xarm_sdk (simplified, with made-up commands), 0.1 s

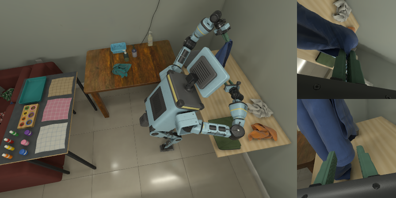R 547 93 1081, 12 96 -24, 99 -12 2, 37. L 503 271 1399, 48 -54 -70, 33 -63 71, 5. Base. Camera -277 -695 2207, 6 55 -83, 98 -17 -4
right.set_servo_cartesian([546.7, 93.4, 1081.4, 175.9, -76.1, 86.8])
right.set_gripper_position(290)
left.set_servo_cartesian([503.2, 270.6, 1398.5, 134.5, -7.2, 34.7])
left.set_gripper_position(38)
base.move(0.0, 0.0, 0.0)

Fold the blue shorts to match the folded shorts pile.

right.set_servo_cartesian([546.6, 93.3, 1081.4, 175.9, -76.1, 86.8])
left.set_servo_cartesian([503.1, 270.5, 1399.1, 134.4, -7.3, 34.6])
left.set_gripper_position(0)
